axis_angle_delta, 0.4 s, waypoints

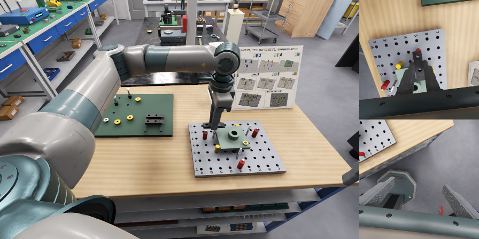R 453 -261 223, 0 0 -100, 0 -100 0, 128. L 564 154 110, 0 -1 -100, 83 56 0, 22. Base. Head 31 45. Camera 126 41 569, 60 36 -71, 51 -86 0

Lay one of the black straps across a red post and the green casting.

right position: 0.0 0.0 0.0
left position: 0.0 -0.1 -0.9; rotation: 0.05 0.11 0.99 0.5; gripper: 0.0
base: 0.0 0.0 0.0
